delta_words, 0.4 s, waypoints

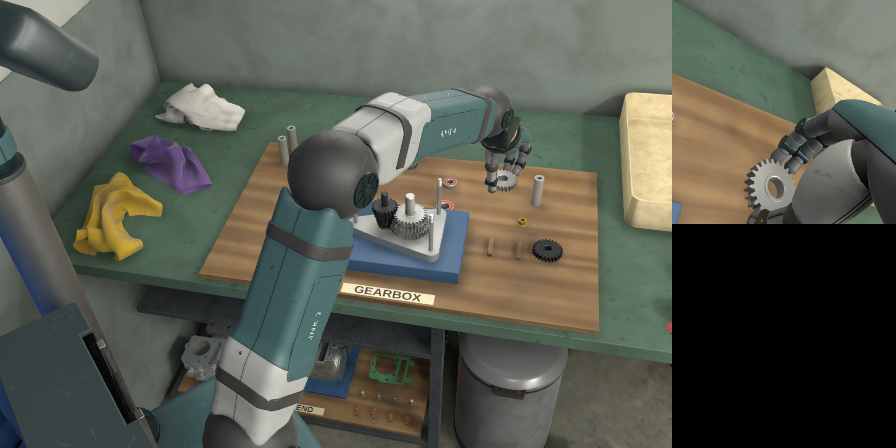R 235 798 984, -2 100 3, 66 -1 75, 45, tips 15 15 124, 24 75 125, 6 75 125. Base. Camera 930, -5 67 74, 100 7 0

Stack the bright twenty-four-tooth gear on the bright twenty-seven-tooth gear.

R left 139 up 27 near 34 ccw 9 tipleft 1 close 14t501512498i499494499m500494499 B500500500
